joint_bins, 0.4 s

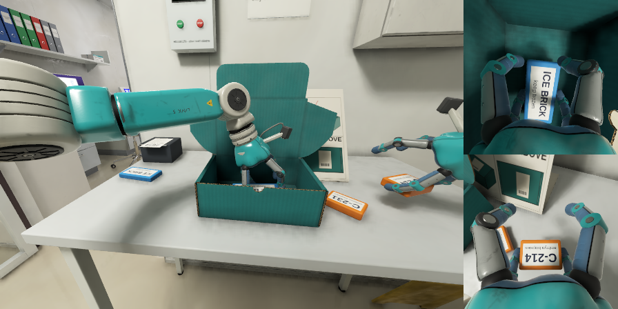R joints 15 50 -10 114 -134 55 -33, 536 -330 899, 76 29 -58, -13 -80 -58, 100, tips 0 -55 123, 55 0 123, 0 58 123, -59 0 123. L joints 67 14 -55 64 -106 73 -77, 524 -43 838, 2 -43 -90, -65 -69 31, 73, tips 0 42 123, 42 0 123, 0 -44 123, -45 0 123. Torso joints 418. Base. Head 6 21. Camera 170 9 1050, 93 9 -35, 10 -100 0

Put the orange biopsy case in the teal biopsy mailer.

128 128 128 128 128 128 128 173 128 128 128 128 128 128 128 125 128 130 128 128 128 127 128 127 128 127 127 118 128 128 128 128 128 128 128 129 127 130 128 127 128 128 128 128 128 128
